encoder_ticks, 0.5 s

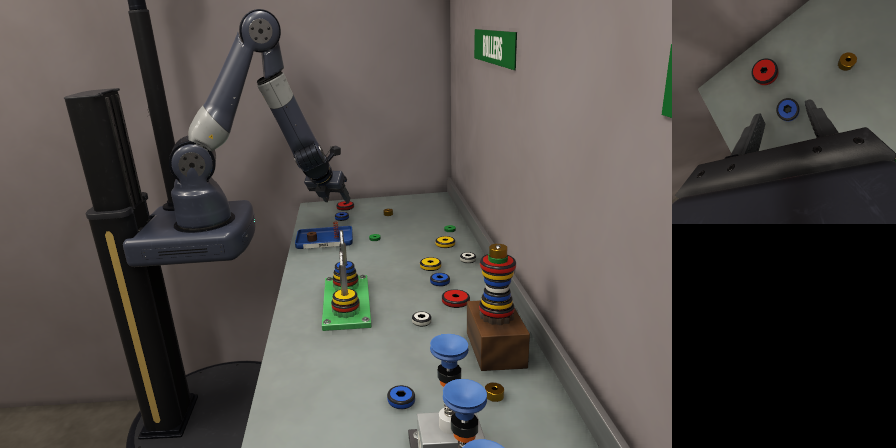R joints -12 40 119 99 32 32, 413 198 76, 25 59 -76, 92 -39 1, 61. Torso joints 520. Base. Camera 487 -1329 580, -5 93 -36, 100 2 -9
1908,2507,3404,3176,2415,2409,61,520,0,0,2048

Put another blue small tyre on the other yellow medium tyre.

1882,2532,3359,3151,2417,2445,61,520,0,0,2048
